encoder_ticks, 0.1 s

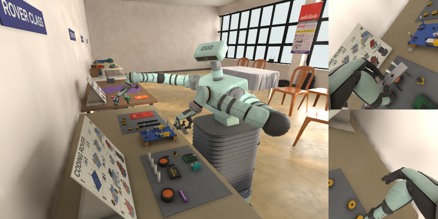R joints 87 69 -56 80 100 -74 38, 684 -286 164, 0 0 -100, 96 26 0, 80, tips 13 -8 104, 20 84 106, 5 85 105. L joints 51 88 -16 136 102 -94 80, 461 252 172, 0 0 -100, -98 20 0, 8, tips 15 -24 91, 15 -52 91, 5 -38 53. Torso joints 136. Base. Camera 793 921 560, -31 -88 -35, -94 34 -1
3042,2833,1408,2959,3191,1201,2480,80,13,-8,104,20,84,106,5,85,105,2632,3044,1871,3601,3212,978,2960,8,15,-24,91,15,-52,91,5,-38,53,136,0,0,2048

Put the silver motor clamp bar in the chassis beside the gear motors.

3014,2827,1407,2965,3164,1234,2476,59,13,6,104,20,77,105,5,74,105,2792,2968,1739,3608,3222,870,3099,0,15,-30,89,16,-47,88,5,-37,53,136,0,0,2048
